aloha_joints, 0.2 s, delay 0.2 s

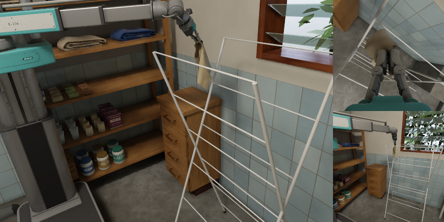R joints -59 158 183 29 -61 98, 455 826 1318, -11 63 -77, 75 56 36, 3. Torso joints 968. Camera 1464 84 1535, -80 43 -42, 50 86 -8
[-1.026, 0.158, 0.183, 0.502, -1.063, 1.710, 0.04, 0.968]

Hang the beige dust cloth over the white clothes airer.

[-0.915, 0.161, 0.185, 0.581, -1.019, 1.425, 0.08, 0.969]
